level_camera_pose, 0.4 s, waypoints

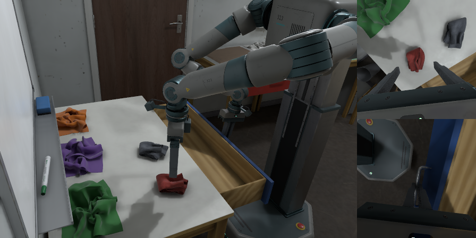R 270 773 1166, -16 98 -8, -89 -18 -42, 12. L 14 576 732, 0 100 0, 4 0 100, 118. Base. Camera 1469, 2 49 87, 100 -5 0
R568693541484598492411482458012 L504644433500600500504500600118 B500500500

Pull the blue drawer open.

R572693544484599493411483458006 L504644433499600500504500600118
